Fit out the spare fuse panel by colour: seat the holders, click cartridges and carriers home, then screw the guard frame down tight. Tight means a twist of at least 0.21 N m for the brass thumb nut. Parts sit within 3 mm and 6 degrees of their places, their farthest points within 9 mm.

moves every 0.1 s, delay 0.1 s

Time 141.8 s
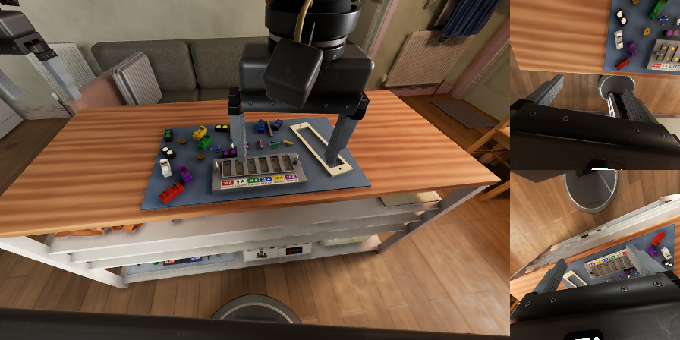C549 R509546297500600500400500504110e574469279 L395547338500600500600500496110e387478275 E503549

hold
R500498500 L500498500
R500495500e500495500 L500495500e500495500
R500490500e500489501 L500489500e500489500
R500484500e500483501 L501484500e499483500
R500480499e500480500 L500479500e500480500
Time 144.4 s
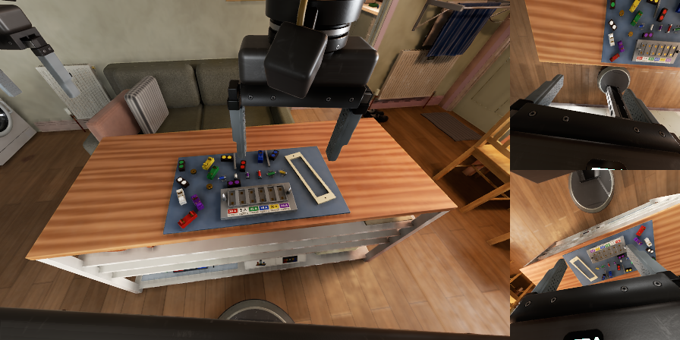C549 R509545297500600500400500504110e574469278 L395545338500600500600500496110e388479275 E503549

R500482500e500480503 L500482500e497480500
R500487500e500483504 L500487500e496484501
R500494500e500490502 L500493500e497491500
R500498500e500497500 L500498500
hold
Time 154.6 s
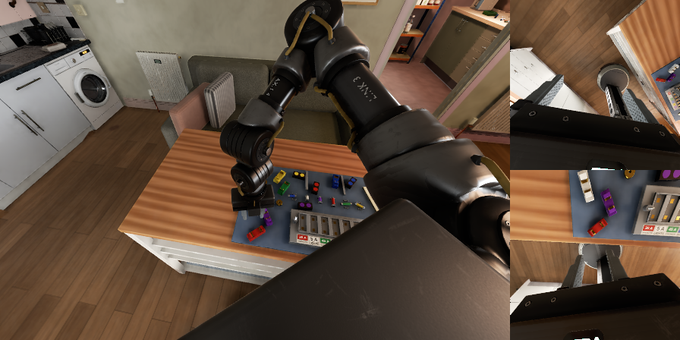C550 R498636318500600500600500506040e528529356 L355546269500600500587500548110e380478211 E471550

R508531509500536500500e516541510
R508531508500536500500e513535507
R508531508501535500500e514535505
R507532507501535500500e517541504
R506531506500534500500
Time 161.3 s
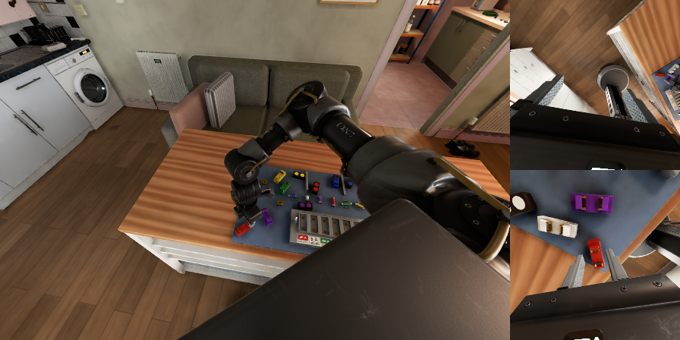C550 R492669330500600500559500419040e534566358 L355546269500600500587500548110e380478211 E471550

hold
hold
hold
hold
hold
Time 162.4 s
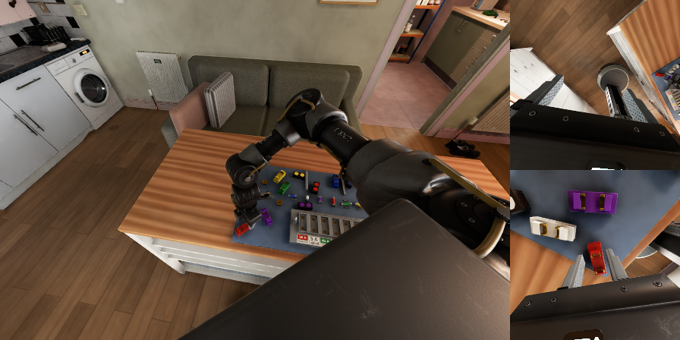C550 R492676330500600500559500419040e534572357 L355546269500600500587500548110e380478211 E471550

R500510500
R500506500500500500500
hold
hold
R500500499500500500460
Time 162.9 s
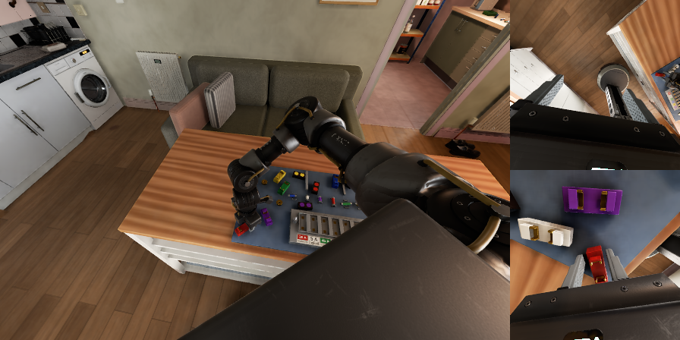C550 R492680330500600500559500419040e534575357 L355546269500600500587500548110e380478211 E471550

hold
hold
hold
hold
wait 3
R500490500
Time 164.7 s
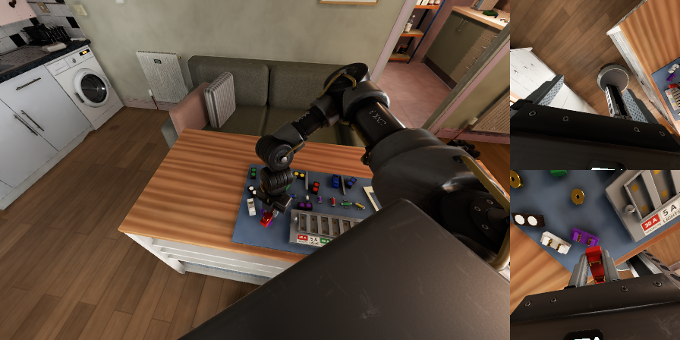C550 R518658333500600500586500449025e562556361 L355546269500600500587500548110e380478211 E471550

R547493505500482500500e561499490
R547493505500482499500e559501486
R547496505500482499500e557499483
R542507505501484500500
R535519504500488500500
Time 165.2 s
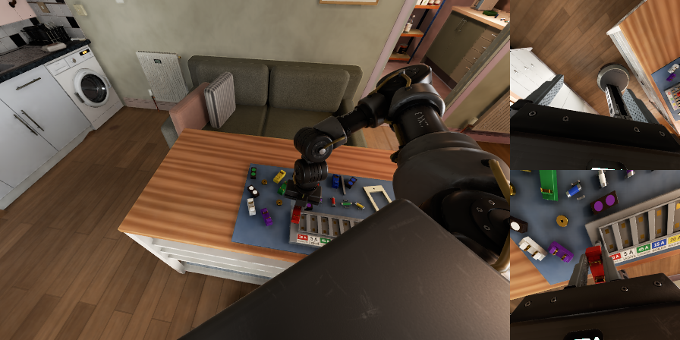C550 R540655336500600500597500476025e586555356 L355546269500600500587500548110e380478211 E471550

R521527502500493500500
R508528502e509522493
R501522500e502520496
R499513500
R499505500
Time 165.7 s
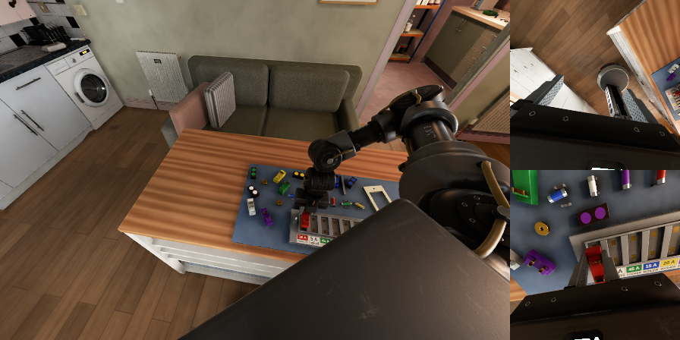C550 R548668336500600500599500484025e597564350 L355546269500600500587500548110e380478211 E471550

hold
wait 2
R500500500
hold
hold
R500505499
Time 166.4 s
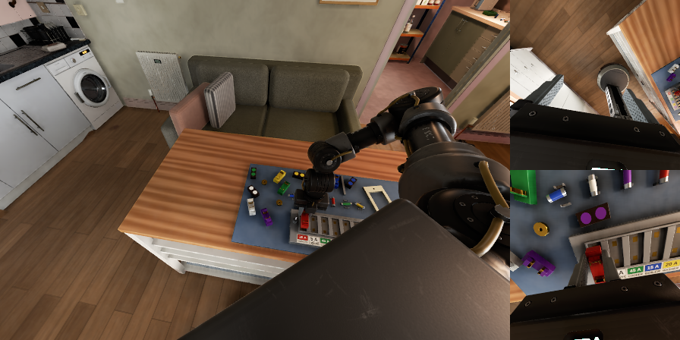C550 R547669337500600500599500484025e597565350 L355546269500600500587500548110e380478211 E471550

R500510499
R500512499
R500510500
R500508500
R500506500
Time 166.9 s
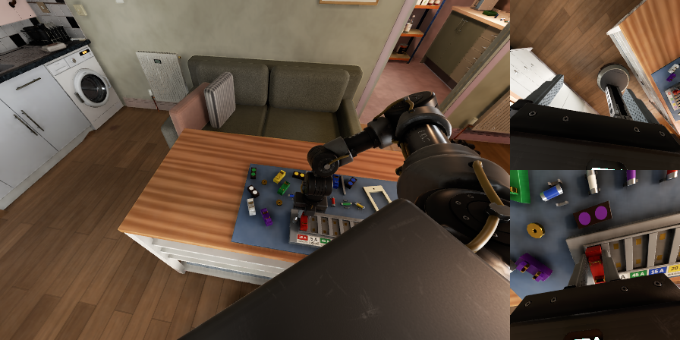C550 R547673336500600500599500484025e596568350 L355546269500600500587500548110e380478211 E471550

R500506500
R500505500
R500503500
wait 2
R500500500
hold
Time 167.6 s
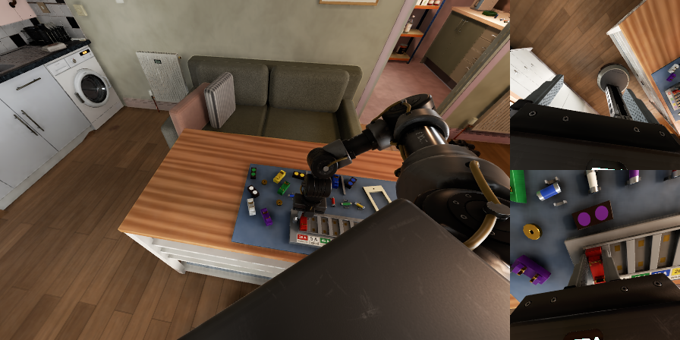C550 R547675337500600500599500484025e596569350 L355546269500600500587500548110e380478211 E471550

hold
hold
R500500500500500500510
R500500500500500500507
hold
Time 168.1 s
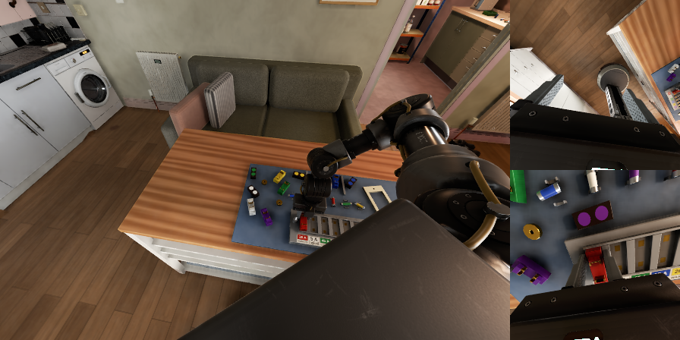C550 R547675337500600500599500484035e596569350 L355546269500600500587500548110e380478211 E471550

hold
hold
R500493500
R500484500
R500471500500499500500
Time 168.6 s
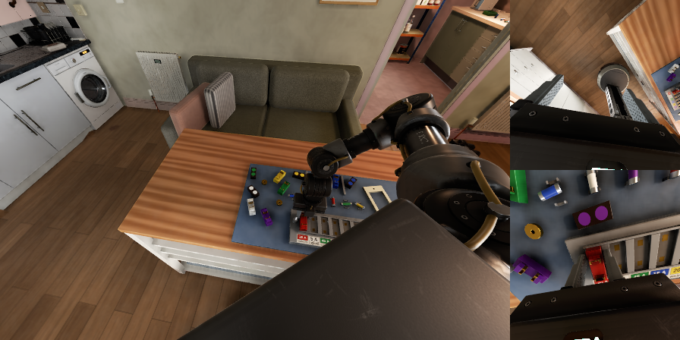C550 R547672337500600500599500484032e596568350 L355546269500600500587500548110e380478211 E471550

R499460500500498500508
R488458502500496500500
R476464506500494499500
R463480510499492499500e460487519
R454498514499491500500e452494520
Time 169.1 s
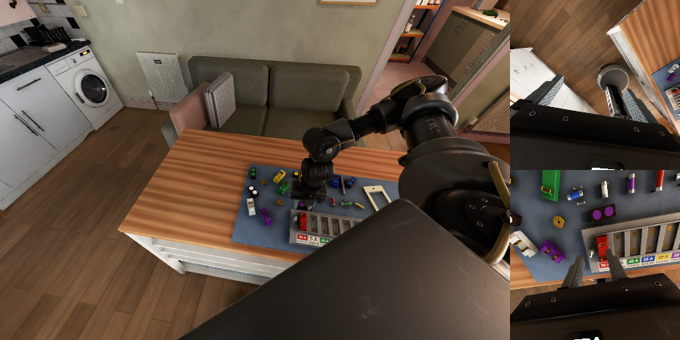C550 R539655339500600500600500493040e590558355 L355546269500600500587500548110e380478211 E471550

R449510515500492500500e446504518
R449513514500492500500
R451513513500492500500
R452514513500491500500
R452513513500492500500
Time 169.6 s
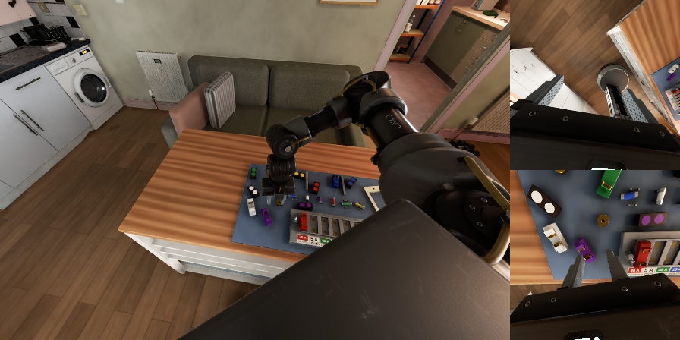C550 R516660345501600500600499506040e569560360 L355546269500600500587500548110e380478211 E471550

R454513513500492501500
R461513511501494501500
R469513508501495501500
R481512505501497500500
R491509503
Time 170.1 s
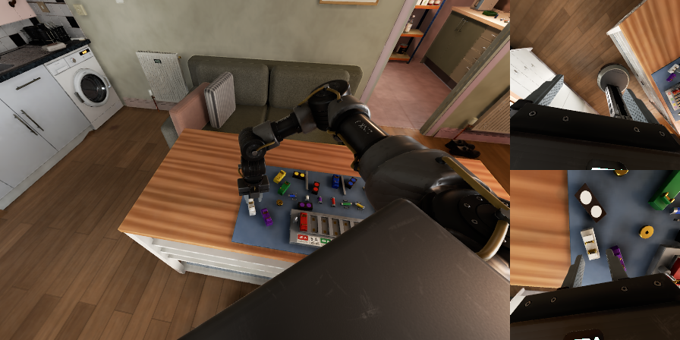C550 R495668351500600500598500518040e546567360 L355546269500600500587500548110e380478211 E471550

R498505501
R500502500
hold
R500500500
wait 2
R500506500
R500512500
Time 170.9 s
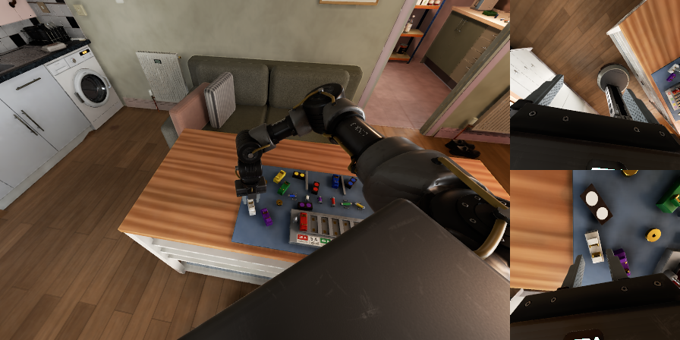C550 R494669351500600500598500518040e545568360 L355546269500600500587500548110e380478211 E471550

R500517500e496509498
R500518500e497508498
R500518500
R501515500
R500510500
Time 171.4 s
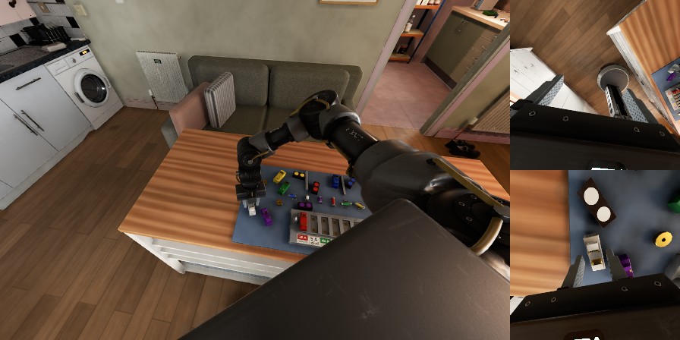C550 R494677351500600500598500518040e543572359 L355546269500600500587500548110e380478211 E471550

R500506500
hold
hold
R500500499499500500460
hold
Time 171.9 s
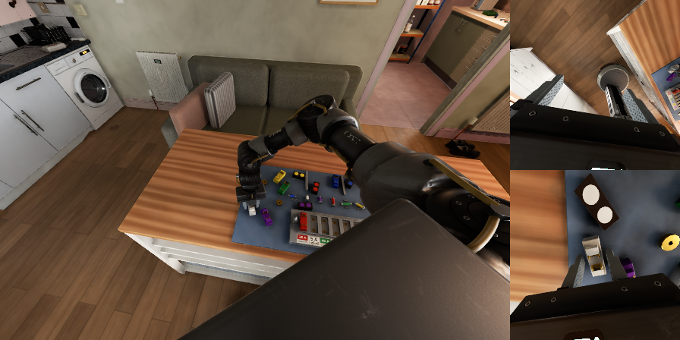C550 R494680351500600500598500518040e543574358 L355546269500600500587500548110e380478211 E471550

hold
hold
hold
hold
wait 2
R501489500
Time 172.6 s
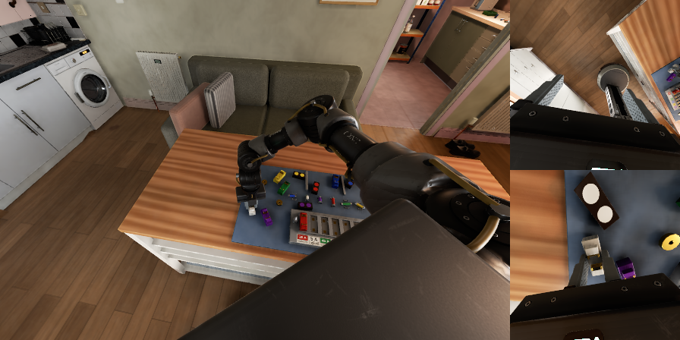C550 R494680351500600499598500518025e543574358 L355546269500600500587500548110e380478211 E471550

R503477499
R511465497500501500500
R522461493500503500500
R536468488500506500500
R547479483500508500500
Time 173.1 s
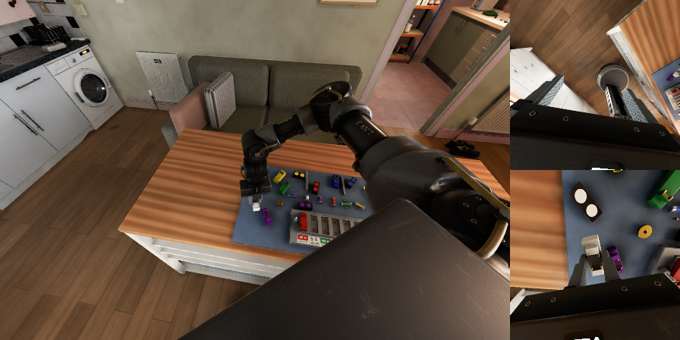C550 R503665348500600500599500514025e554565361 L355546269500600500587500548110e380478211 E471550

R554489482500509500500e550490498
R555492482499509500500
R555493481499509500500
R554493481500508499500
R555493481500508499500
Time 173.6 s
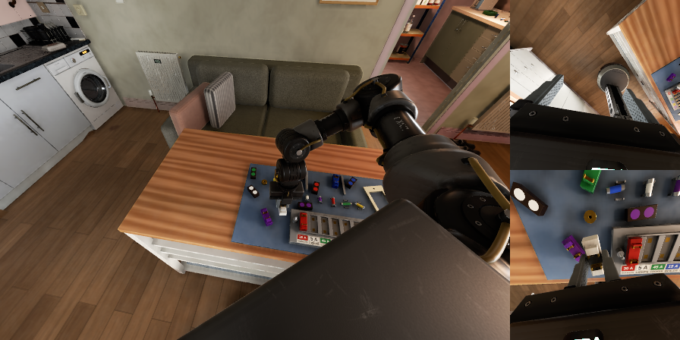C550 R531660339500600500600500498025e581561357 L355546269500600500587500548110e380478211 E471550

R554493481500509500500
R553498481500509500500
R549505483499508500500
R535517488
R519525494500502499500e515510490
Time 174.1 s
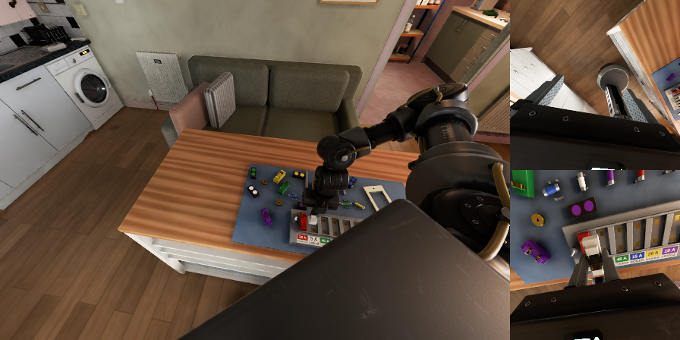C550 R554660331499600500599500485025e604561347 L355546269500600500587500548110e380478211 E471550

R507523498e501509499
R501515500e499506501
R499507500e499505500
Re499501501
hold
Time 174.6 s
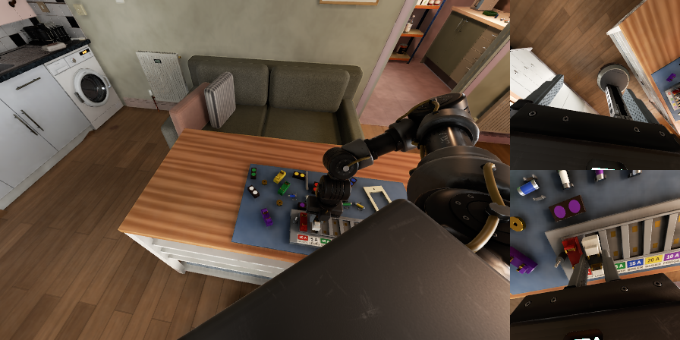C550 R557669330501600500599499484025e607565344 L355547269500600500587500548110e380478211 E471550

hold
R500500500
hold
hold
R500506500
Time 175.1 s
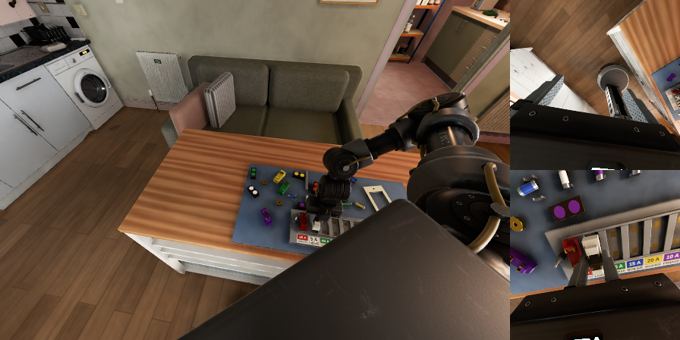C550 R557669330500600500599500484025e607565344 L355546269500600500587500548110e380478211 E471550

R500511499
R500512499500500501500
R500510500
R500508501
R500506500
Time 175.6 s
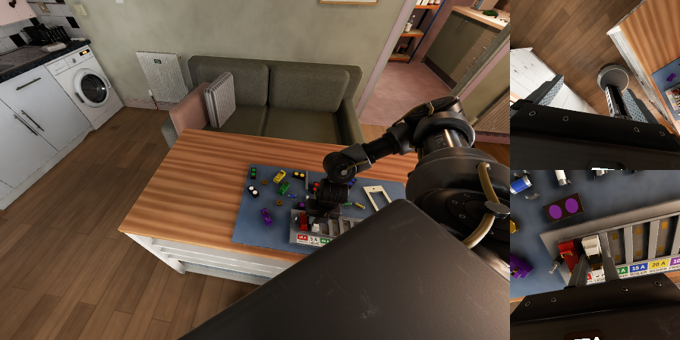C550 R557674330500600500599500484025e606568344 L355546269500600500587500548110e380478211 E471550

R500505499
R500505500
hold
hold
hold
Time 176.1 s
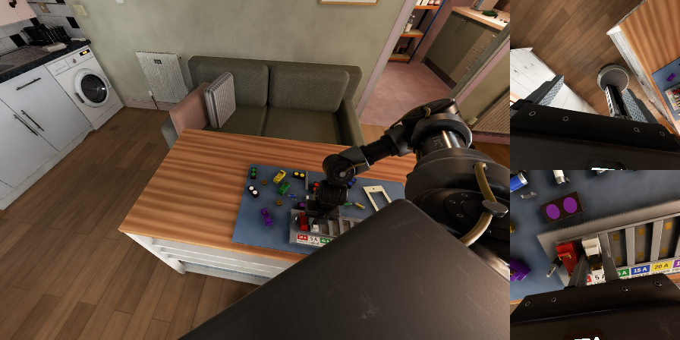C550 R557675330500600500599500484025e606569345 L355546269500600500587500548110e380478211 E471550

R500500500
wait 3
R500500500500500500510
R500500500500500500507
hold
hold
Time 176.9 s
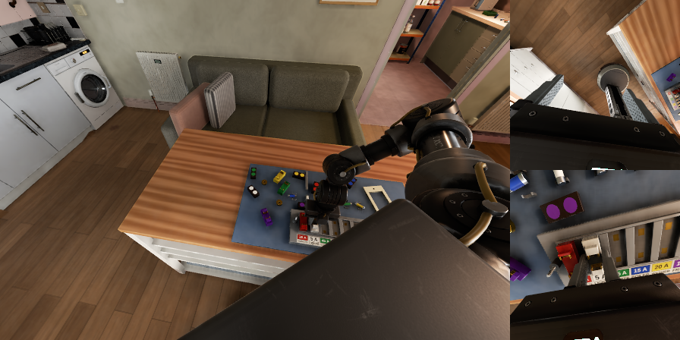C550 R557675330500600500599500484032e606569344 L355546269500600500587500548110e380478211 E471550

hold
R500492500
R500482500
R499467501500502500500
R498456503500505500508
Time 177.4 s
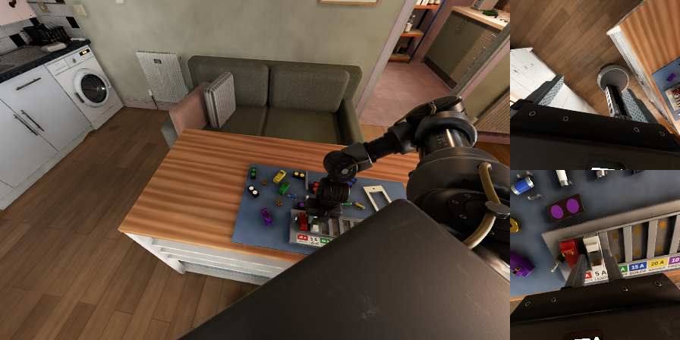C550 R557668330500600500599500483032e608565344 L355546269500600500587500548110e380478211 E471550

R492457515500508500500
R484469530500511499500
R477488543500513499500e475488517
R474505548499513499500e471496519
R473514550500513500500e468502518
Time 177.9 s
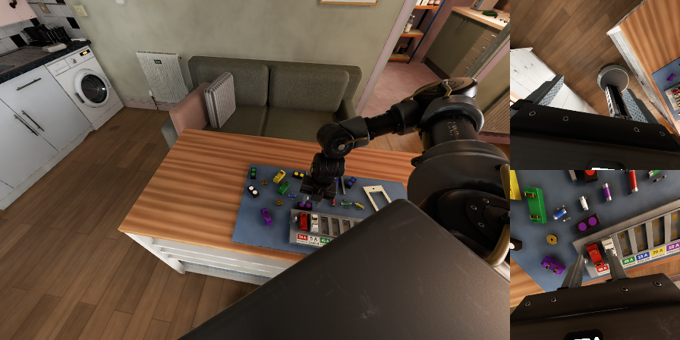C550 R550656343500600500594500467040e604558347 L355546269500600500587500548110e380478211 E471550

R473516549500514500500
R474516548500514500500
R474515547501513500500
R477514541501511500500
R482515532501509500500
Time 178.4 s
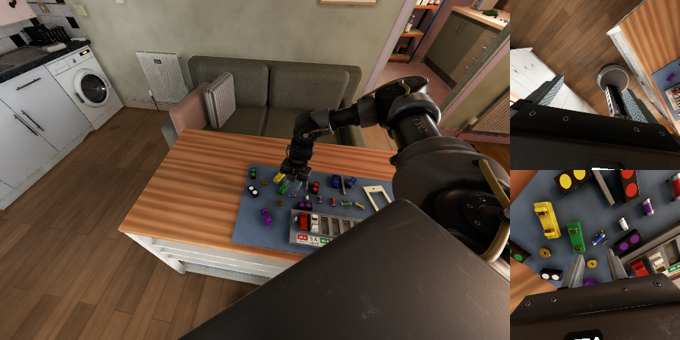C550 R536664368500600500584499446040e587561355 L355546269500600500587500548110e380478211 E471550

R488513522
R494511511501502501500
R499506504
R500503501500500500500
hold
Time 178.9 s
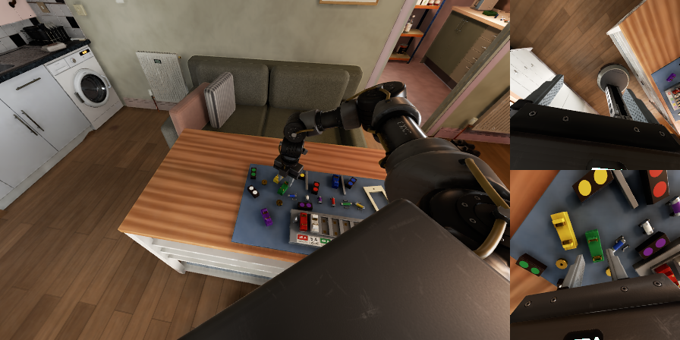C550 R532669376500600500580500440040e578565358 L355546269500600500587500548110e380478211 E471550

hold
hold
hold
hold
hold
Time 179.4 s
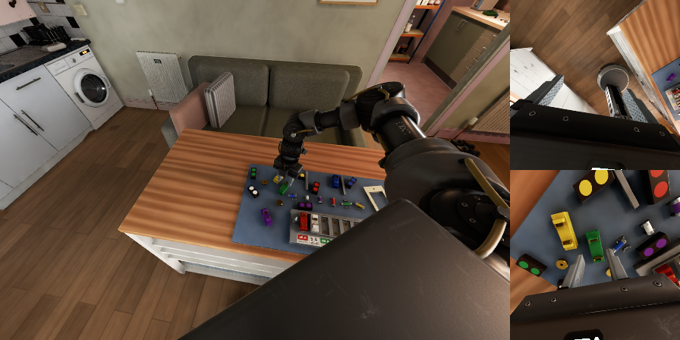C550 R532670376500600500580500441040e578565357 L355546269500600500587500548110e380478211 E471550

R501505499
R501511499
R500517499e495507500
R500519500
R500518500
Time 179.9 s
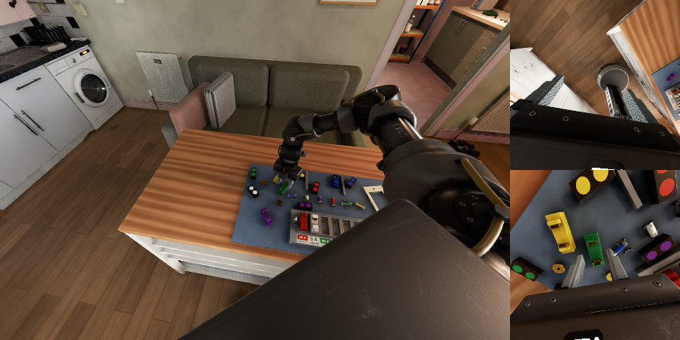C550 R532674375500600500580500440040e577567357 L355546269500600500587500548110e380478211 E471550

R500515500
R500510500
R501506500
R500502500
hold
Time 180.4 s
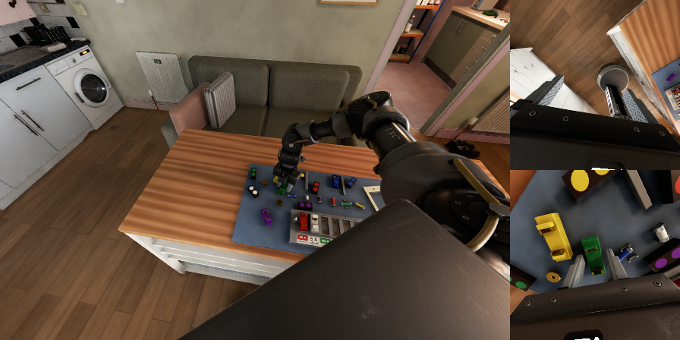C550 R532680375500600500580500441040e575571357 L355546269500600500587500548110e380478211 E471550

R499500500500500500460
hold
hold
hold
hold
hold
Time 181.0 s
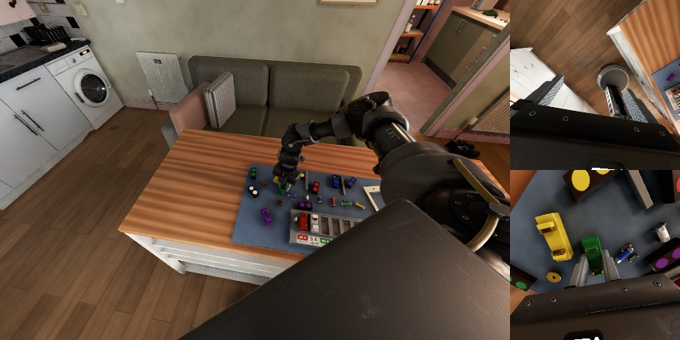C550 R532681376500600500580500440025e575571357 L355546269500600500587500548110e380478211 E471550

R501489499
R503478497
R509468488500498500500
R518466476500494500500
R527473464500490500500
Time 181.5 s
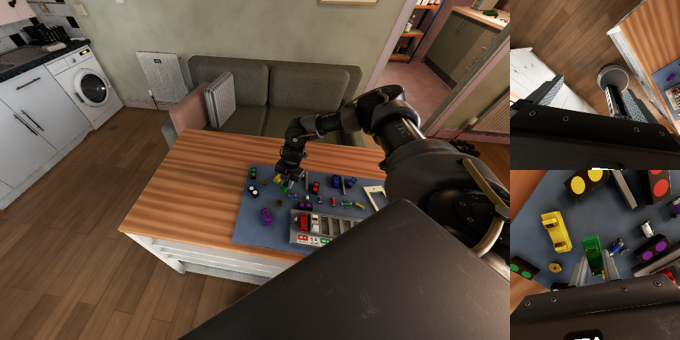C550 R536669371500600500582500443025e584564356 L355546269500600500587500548110e380478211 E471550

R532484457500487500500e539487486
R534491454500486500500e540491483
R534492454499486500500e537494481
R534493453499486500500e539496478
R533493454499486500500e537498476
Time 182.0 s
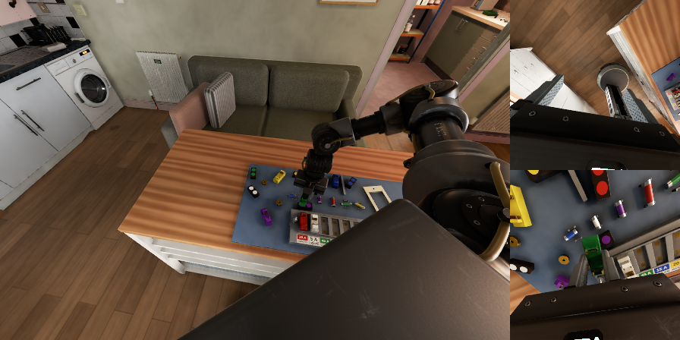C550 R552663348500600500594500465025e604560347 L355546269500600500587500548110e380478211 E471550

R534494454500486500500e536497474
R532497457500486500500e533498474
R525507466500490500500e524504479
R517517477499495499500
R509519489
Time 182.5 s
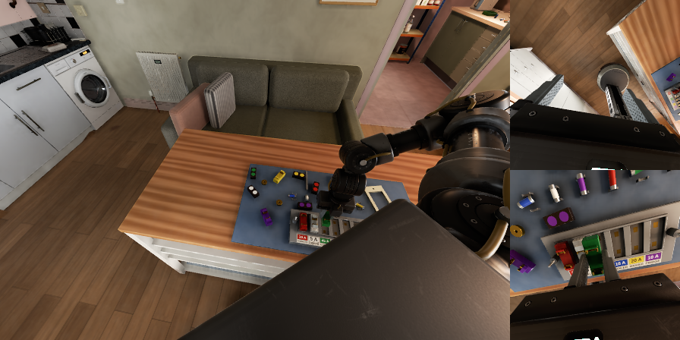C550 R566664330500600500599500483025e617560337 L355546269500600500587500548110e380478211 E471550

R503514496500499500500
R500507500
hold
hold
hold
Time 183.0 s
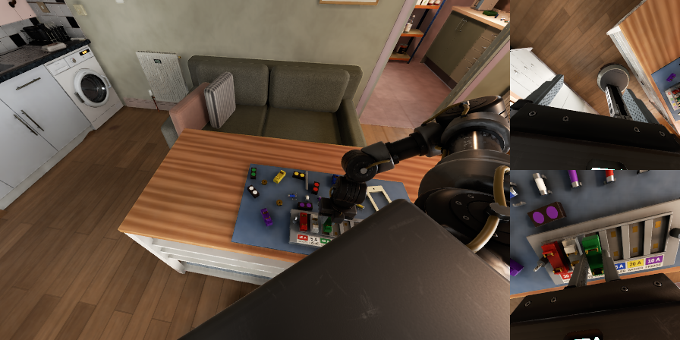C550 R568669328500600500599500484025e618563336 L355546269500600500587500548110e380478211 E471550

R500500500
hold
hold
R500505500
R500510500
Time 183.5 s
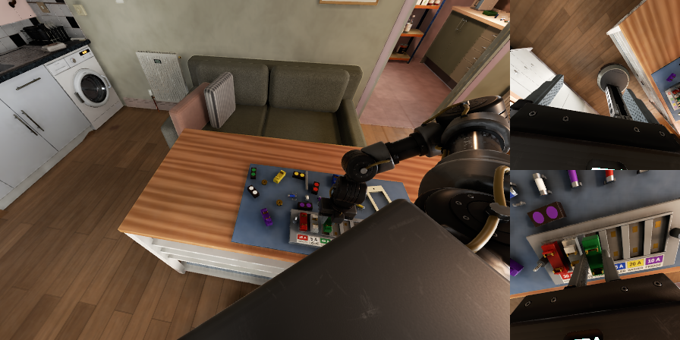C550 R568669328500600500599500484025e618563336 L355546269500600500587500548110e380478211 E471550

R500512500
R500510500
R500508500e500506499
R500506500e501506498
R500505500e499505499
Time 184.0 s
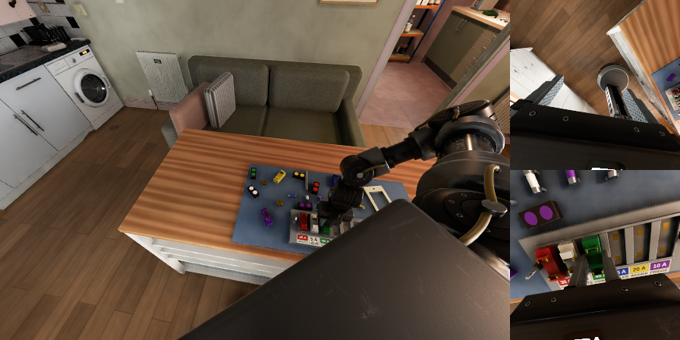C550 R568675328500600500599500484025e616566336 L355546269500600500587500548110e380478211 E471550

R500505500e498504500
hold
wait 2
R500500500
hold
hold
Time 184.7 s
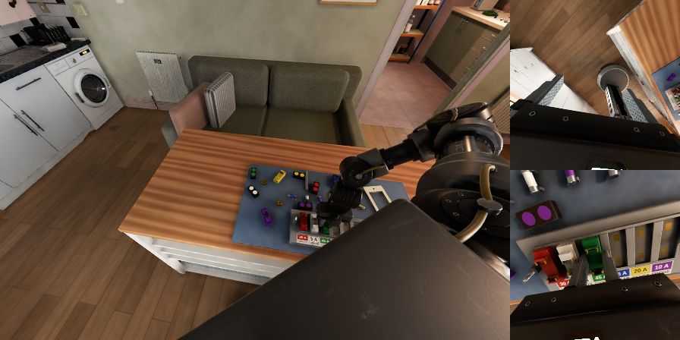C550 R567675328500600500599500484025e616567337 L355546269500600500587500548110e380478211 E471550

hold
R500500500500500500510
R500500500500500500507
hold
hold
hold
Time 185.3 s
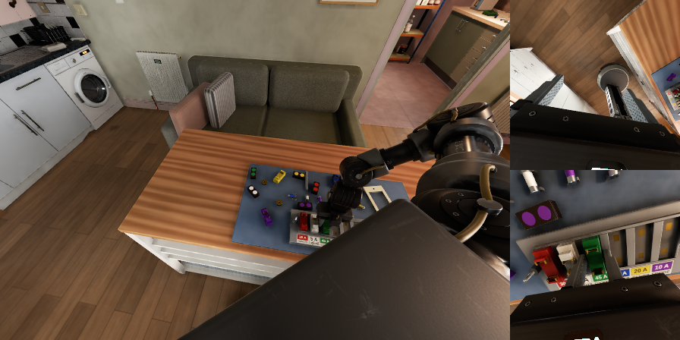C550 R567675328500600500599500484032e616567337 L355546269500600500587500548110e380478211 E471550

R500493500
R501484500
R502471503500501500500
R504462509500501500508
R511467522500502500500
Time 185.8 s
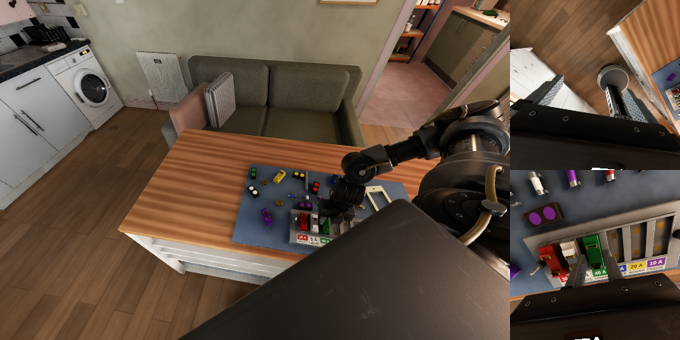C550 R568667329500600500599500484032e620562334 L355546269500600500587500548110e380478211 E471550

R518479536500503500500
R522493546499504500500
R523502549499504500500
R524506550500504500500
R523507549501504499500
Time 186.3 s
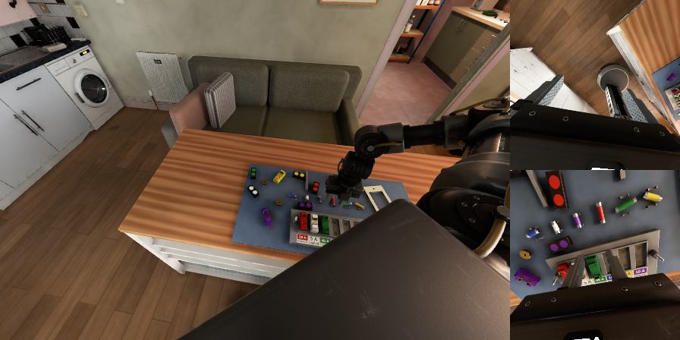C550 R577660349499600499598500478040e625558330 L355546269500600500587500548110e380478211 E471550

R523506548501504499500
R523506548500503500500e489499512
R523506547500503500500
R521507546501503500500
R519508539501503499500
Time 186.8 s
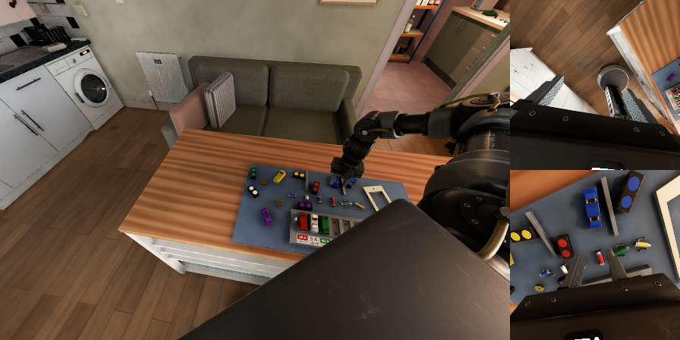C550 R589664374499600499596500472040e619559336 L355546269500600500587500548110e380478211 E471550

R515509531501503499500
R509509520
R505508510
R502505504
hold
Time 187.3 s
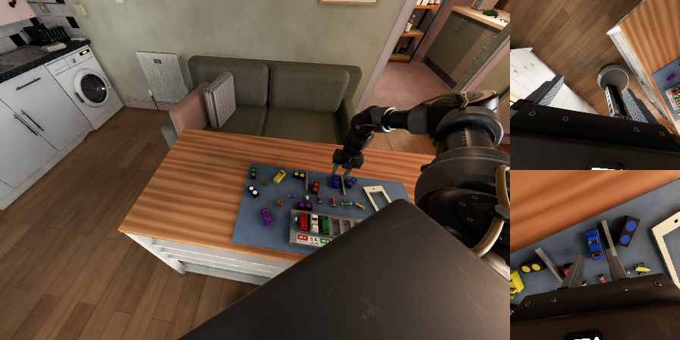C550 R595668385500600500595500469040e613561340 L355546269500600500587500548110e380478211 E471550

hold
hold
R500505499
R500511499
R500517500
